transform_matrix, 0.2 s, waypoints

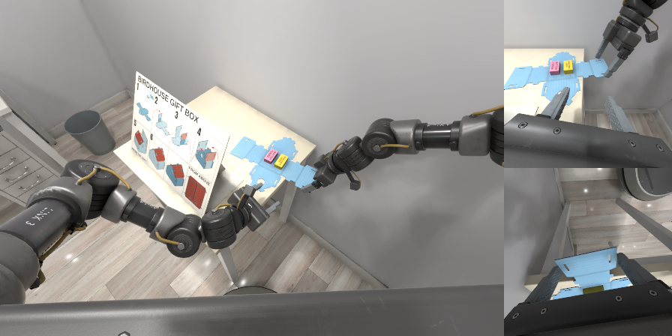R 537 -227 16, 22 34 -91, -84 55 0, 103. L 443 -61 71, 63 -62 -47, -76 -63 -20, 66. Base. Camera 122 -3 692, 56 -2 -83, -4 -100 0
right matrix: -0.502 -0.835 0.224 0.537 -0.763 0.550 0.339 -0.227 -0.407 -0.001 -0.914 0.016; gripper: 0.103
left matrix: 0.170 -0.756 0.633 0.443 -0.475 -0.625 -0.619 -0.061 0.863 -0.196 -0.465 0.071; gripper: 0.066
base: 0.000 0.000 0.000

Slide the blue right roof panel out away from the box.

right matrix: -0.434 -0.879 0.195 0.531 -0.804 0.476 0.357 -0.234 -0.407 -0.002 -0.913 0.016; gripper: 0.110
left matrix: 0.170 -0.755 0.633 0.443 -0.475 -0.625 -0.619 -0.061 0.863 -0.196 -0.465 0.071
